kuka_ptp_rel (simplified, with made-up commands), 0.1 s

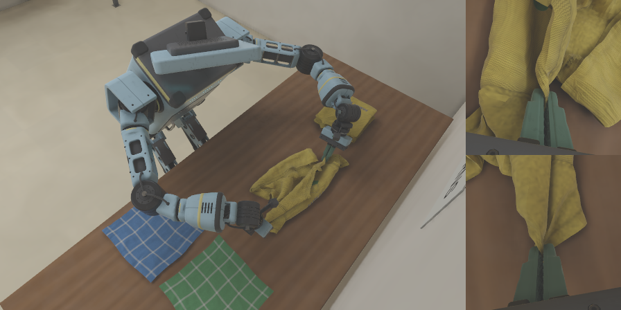R joints 105 35 -70 75 90 -81 -54, 628 -185 805, 4 38 -93, 100 -1 3, 3. L joints 116 43 -89 74 -72 69 -62, 631 230 811, 6 -44 -90, -100 -3 -6, 2. Torso joints 319. Base. Camera 879 -669 1903, -39 47 -79, 74 67 4

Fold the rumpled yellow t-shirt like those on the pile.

R: PTP_REL {A1 -0.01, A2 0.03, A3 0.01, A4 0.07, A5 -0.01, A6 0.03, A7 0.02}
R: GRIP(26.3)
L: GRIP(0.0)
